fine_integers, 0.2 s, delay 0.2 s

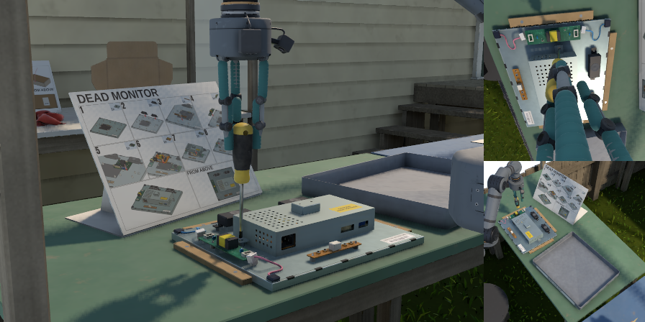R 541 185 200, 0 0 -100, 79 62 0, 37. Base. Camera -252 756 362, 79 -57 -20, -59 -81 0
54078,18532,20004,-13734,-28201,-7,3740,0,0,0

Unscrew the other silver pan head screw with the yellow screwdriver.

54096,18626,19808,-10791,-29499,-103,2829,0,1,0
